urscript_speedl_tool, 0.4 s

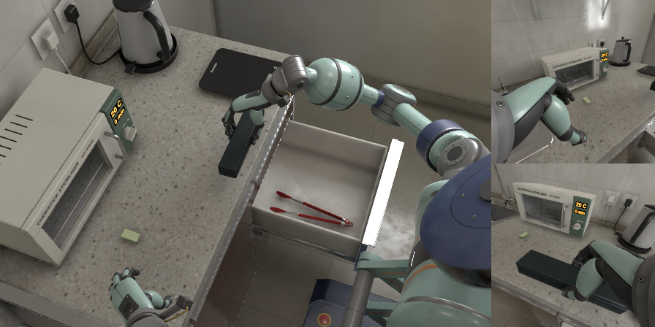R -68 1085 781, -15 91 -38, -95 -2 33, 40, tips 16 19 124, 20 74 125, 4 73 124, -13 73 122. L -246 1013 366, 14 88 46, 82 15 -55, 70, tips 15 -4 124, 21 -89 125, 4 -90 126, -12 -90 122. Camera 1987, -5 84 54, 100 5 0

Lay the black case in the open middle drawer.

speedl(in_tool([-0.058, -0.142, 0.012, 0.07, -0.14, 0.27]), a=5) # right
rq_move(188) # right
set_thumb([-0.004, 0.000, 0.000]) # right
set_index([0.000, 0.000, 0.000]) # right
set_middle([0.000, 0.000, 0.000]) # right
set_ring([0.000, 0.000, 0.000]) # right
speedl(in_tool([0.000, 0.000, 0.000, 0.00, 0.00, 0.00]), a=5) # left
rq_move(68) # left
set_thumb([0.000, 0.000, 0.000]) # left
set_index([0.000, 0.000, 0.000]) # left
set_middle([0.000, 0.000, 0.000]) # left
set_ring([0.000, 0.000, 0.000]) # left
